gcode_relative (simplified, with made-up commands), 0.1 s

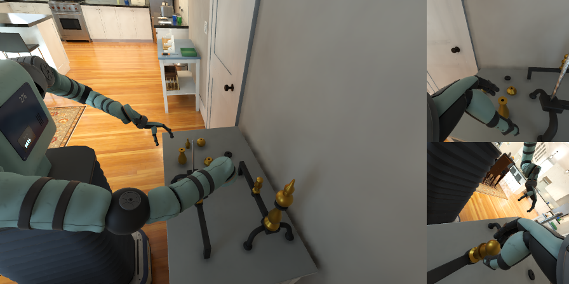R 519 -101 934, 0 0 -100, -44 90 0, 38, tips 12 14 104, 18 64 105, 4 65 105. L 425 205 950, 32 -56 -77, -87 -50 0, 73, tips 13 3 105, 18 -82 106, 3 -82 106. Base. Camera 401 -538 1552, 27 72 -64, 95 -30 6

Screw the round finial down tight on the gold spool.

T1 G91 G1 X0.2 Y-0.4 Z-0.2 A0.1 B0.0 C0.1 S37.9
T2 G91 G1 X-0.1 Y-0.4 Z0.1 A0.0 B0.0 C0.0 S72.4
